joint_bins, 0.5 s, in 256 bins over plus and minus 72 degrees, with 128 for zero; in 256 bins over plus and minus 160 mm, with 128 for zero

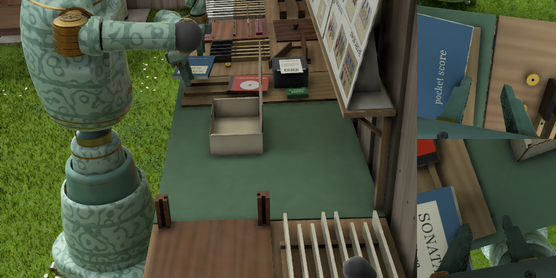R joints 93 -2 -103 110 102 -106 -25, 345 61 905, 25 -4 -97, -11 -99 1, 39. L joints 82 68 -88 128 108 -102 86, 373 292 907, 1 3 -100, 11 99 3, 39. Torso joints 315. Base. Camera 560 -1764 1759, -8 86 -51, 100 5 -7

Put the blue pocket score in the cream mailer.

125 164 131 144 119 131 103 92 134 91 125 111 132 122 154 92 128 128 128 128
